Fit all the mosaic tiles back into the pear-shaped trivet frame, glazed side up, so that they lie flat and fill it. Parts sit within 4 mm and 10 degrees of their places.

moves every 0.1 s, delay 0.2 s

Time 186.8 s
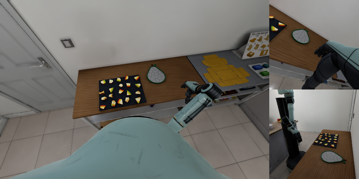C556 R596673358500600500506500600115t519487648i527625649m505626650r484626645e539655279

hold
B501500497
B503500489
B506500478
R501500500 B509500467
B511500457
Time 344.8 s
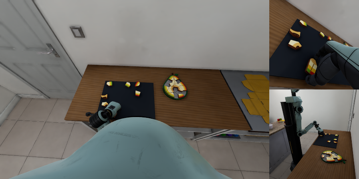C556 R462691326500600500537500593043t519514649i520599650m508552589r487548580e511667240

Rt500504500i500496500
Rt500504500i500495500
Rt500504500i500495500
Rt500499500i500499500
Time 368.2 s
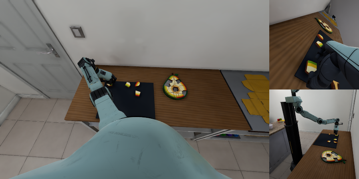C556 R443688396500600500600500494032t521521631i521591633m507553589r487548580e457623320

R500508500
R500510499
R500510500
R500509500
R500506500
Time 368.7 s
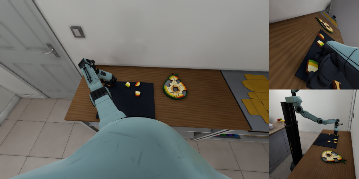C556 R443692395500600500600500495032t521521631i521591633m507553589r487548580e457623320

hold
hold
hold
hold
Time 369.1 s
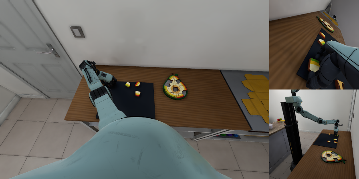C556 R442694396500600500600500495032t521521631i521591633m507553589r487548580e457622321

Rt501504498i501497498
Rt501505498i501495498
hold
Ri500497499
Rt500499501
Rt500504500i501493498m501500497r500500497
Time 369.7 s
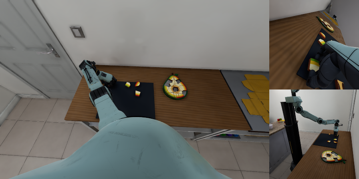C556 R443694396500600500600500495027t522524630i522587631m507553589r487548580e457622321

Rt500509499i502490497m501500496r500500496
Rt501511498i502489496
R500499500t501513495i502487496m500500496r500500496
R500496500m500500496
R501491500500499500500m500500496r500500497
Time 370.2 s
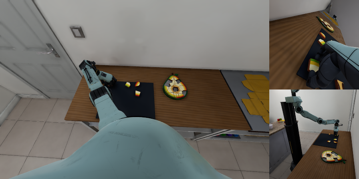C556 R442694396500600500600500495027t522524631i523587631m508553586r487548576e457622321

R502487500m500500496r500501497
R507485500500497500500
R515486500500492500500m500500496r500501497
R524491499499488500500
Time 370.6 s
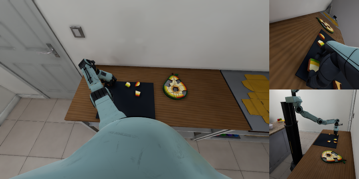C556 R444688396500600501600500498027t522524630i523587631m508553580r487549572e458626319

R530495500500485499500m500501497r500501497
R532498500500483499500
R536499499500481500500
R541500499500478500500r500501499
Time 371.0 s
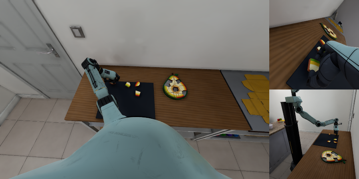C556 R454686396500600500599500516027t522524630i523587631m508553576r487550569e467639311

R545500498501477499500
R550500498501474499500
R554500499500471500500
R555500499500471500500
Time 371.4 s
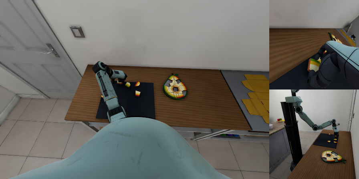C556 R472685395500600500588500548027t522524630i523587631m508554576r487551567e482652299

R554500499501472500500
R553500499501472500500
R551500499500473499500
R549500499500474499500
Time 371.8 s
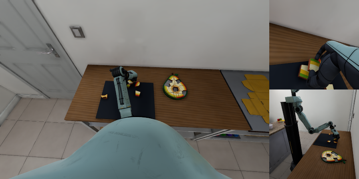C556 R496685395499600500559501581027t522524630i523587631m508554576r487551567e497660288

R549500499501474500500
R549500499501474500500
R549500499500474500500
R549500499500474500500
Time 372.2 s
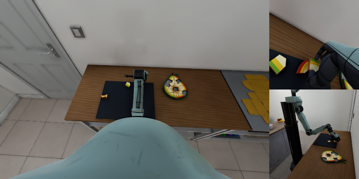C556 R518685395500600500522500598027t522524630i523587631m508554576r487551567e508660286

R549500499500474500500
R551500499500473500500
R551500499500473500500
R548500499500475500500
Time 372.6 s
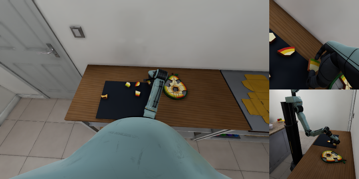C556 R540686395500600500482500598027t522524630i523587631m508554576r487551567e521656292

R546500500500476499500
R542501500501477499500
R538504499500480500500
R530506499500484500500
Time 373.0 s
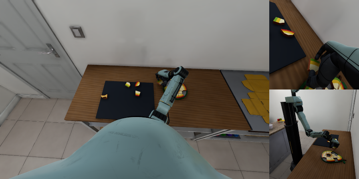C556 R561686395500600500446500584027t522524630i523587631m508554576r487551567e538645302

R520507500500489499500
R511506499500494499500
R504503499
hold
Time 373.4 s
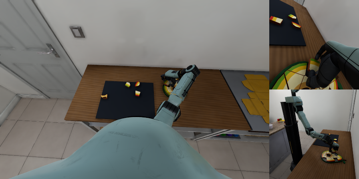C556 R572689395500600500430500571027t522524630i523587631m508554576r487551567e546635308

hold
hold
R500502500
R500504500500500501500
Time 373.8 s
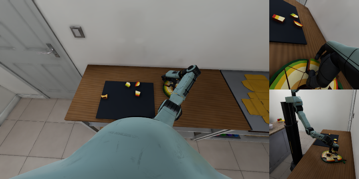C556 R573689394500600500429500570027t522524630i523587631m508554576r487551567e546635308

R502505498
R503506496
R502506497
R500504499
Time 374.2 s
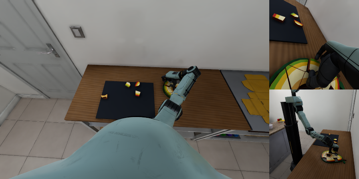C556 R574692394499600500429499570027t522524630i523587631m508554576r487551567e547635307

R499502500
R498501500
hold
hold
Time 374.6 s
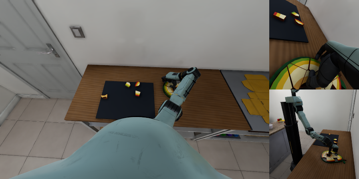C556 R573693393499600500429499570027t522524630i523587631m508554576r487551567e547636307

hold
R500500500t500506498i501493498
R500500500500499500500t500501500i500499500
Rt500499500i500501500
R500500500
Rt500498500i500502500
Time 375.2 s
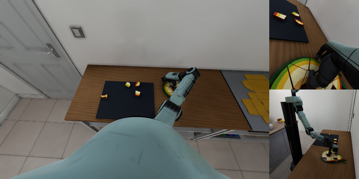C556 R573693393499600500428499570027t522524630i523587631m508554576r487551567e547635308

R500499500t499498501i499503500m500499506r500498505
R500497500t499499500m500500507r500497508
R500494500m500500507r500498509
R499489500t500500499m500500507r500499507
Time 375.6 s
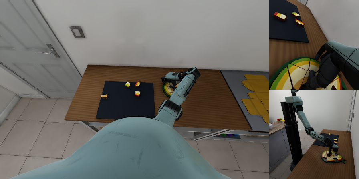C556 R573693393499600500428499570030t522522630i522590631m508553579r487550570e547635308

R497485500m500499506
R488486500m500499505r500500502
R478490500500499500500r500500501
R466494501500498500500
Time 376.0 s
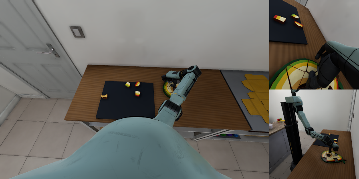C556 R572688393499600500428499570030t521522629i522590631m508553588r487548579e545637307

R455498502500498500500
R446500502500497500500
R442500502499497500500
R440500502499497500500
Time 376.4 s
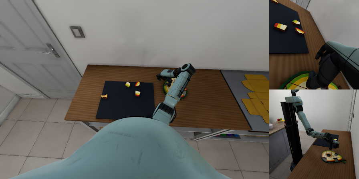C556 R556685394500600501427500568030t521522629i522590631m508552590r487548579e535644304

R439500502500497501500
R440501502500497501500
R442503502500497500500
R450505502500497500500
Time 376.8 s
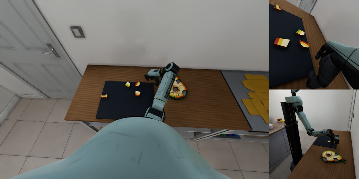C556 R529685394500600500424500565030t521522629i522590631m508552590r487548579e522650302

R461506502500498501500
R475508501
R485510500500499501500
R493507500
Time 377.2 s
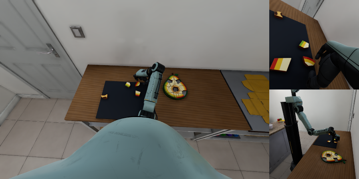C556 R509688395501600500421501562030t521522629i522590631m508552590r487548579e515653300

hold
hold
hold
R501502500t501504499i501497499
